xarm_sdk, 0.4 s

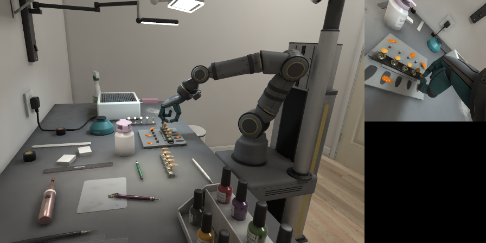R 401 -45 795, 2 0 -100, 95 -32 2, 0, tips 14 30 91, 15 47 92, 5 37 57. Base. Camera 611 813 1093, -28 -91 -31, -96 28 4
arm.set_servo_cartesian([400.9, -44.8, 794.8, 178.8, -0.5, 71.5])
arm.set_gripper_position(0)
arm.move_thumb(14.4, 29.8, 90.5)
arm.move_index(15.4, 47.2, 91.7)
arm.move_middle(5.5, 36.7, 57.1)
base.move(0.0, 0.0, 0.0)

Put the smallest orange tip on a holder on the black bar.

arm.set_servo_cartesian([404.2, -46.8, 795.8, 178.8, -0.5, 62.1])
arm.move_thumb(14.6, 31.7, 89.8)
arm.move_index(15.5, 45.4, 90.9)
arm.move_middle(5.4, 36.7, 57.5)
base.move(0.1, -0.1, 0.0)
